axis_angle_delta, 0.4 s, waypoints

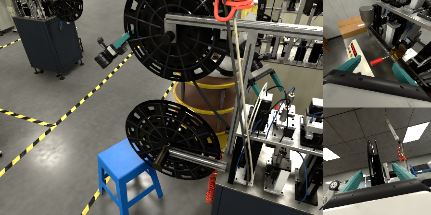R 731 -236 1393, 0 74 67, 100 0 1, 102. L 569 426 1098, 35 66 -67, 77 -61 -19, 110. Camera 1713 334 1810, -73 -32 -61, -39 92 -3

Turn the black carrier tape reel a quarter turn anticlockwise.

right position: 0.1 -4.2 -5.1; rotation: 0.64 -0.05 -0.77 8.8; gripper: 11.0
left position: 0.0 0.0 0.0; rotation: -0.63 0.76 -0.12 0.1
